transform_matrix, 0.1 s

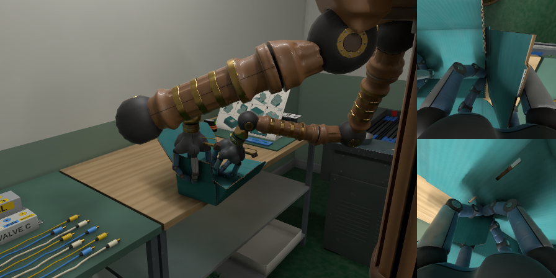R 668 -126 18, 46 10 -88, -8 99 7, 4, tips 0 -20 172, 11 -11 168, -1 4 174, -10 -5 178. L 618 84 95, 0 -2 -100, -75 66 -1, 20, tips 0 25 175, 15 1 172, -1 -15 171, -20 6 173. Base. Camera -147 939 642, 59 -73 -33, -78 -63 -1
right matrix: -0.883 -0.082 0.462 0.668 -0.040 0.994 0.100 -0.126 -0.468 0.070 -0.881 0.018; gripper: 0.004; thumb: 0.000 -0.020 0.172; index: 0.011 -0.011 0.168; middle: -0.001 0.004 0.174; ring: -0.010 -0.005 0.178
left matrix: -0.660 -0.751 -0.002 0.618 -0.751 0.660 -0.016 0.084 0.014 -0.009 -1.000 0.095; gripper: 0.020; thumb: 0.000 0.025 0.175; index: 0.015 0.001 0.172; middle: -0.001 -0.015 0.171; ring: -0.020 0.006 0.173
base: 0.000 0.000 0.000

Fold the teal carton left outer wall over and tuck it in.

right matrix: -0.886 -0.087 0.455 0.666 -0.034 0.992 0.125 -0.121 -0.462 0.096 -0.882 0.002; gripper: 0.000; thumb: 0.000 -0.010 0.167; index: 0.000 0.000 0.162; middle: 0.000 -0.020 0.156; ring: 0.023 0.000 0.153
left matrix: -0.664 -0.747 -0.005 0.618 -0.747 0.664 -0.009 0.084 0.010 -0.003 -1.000 0.093; gripper: 0.022; thumb: 0.000 0.024 0.174; middle: -0.001 -0.018 0.172; ring: -0.020 0.003 0.173
